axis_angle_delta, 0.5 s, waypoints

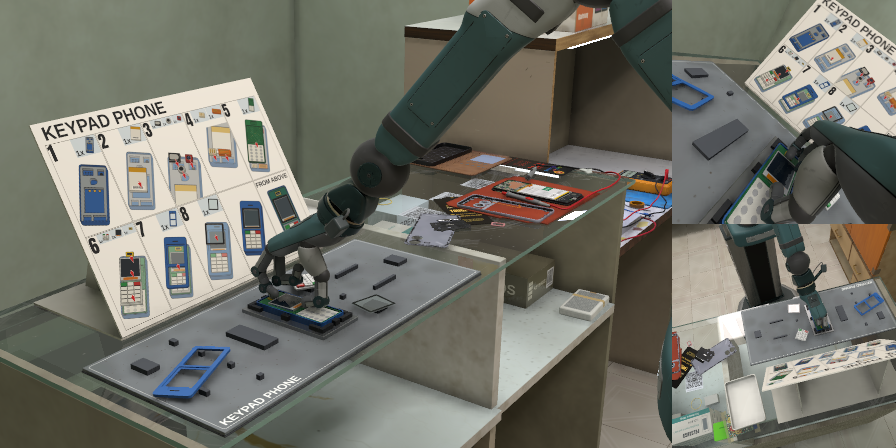R 639 53 18, 2 11 -99, 100 -8 2, 24, tips 17 20 107, 17 73 108, 6 43 67. Camera 74 1033 534, 43 -84 -33, -89 -45 -1

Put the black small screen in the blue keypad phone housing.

position: 0.0 0.0 -0.1; gripper: 2.9; thumb: -0.2 -0.4 0.1; index: 0.0 0.4 0.0; middle: 0.0 0.0 0.0
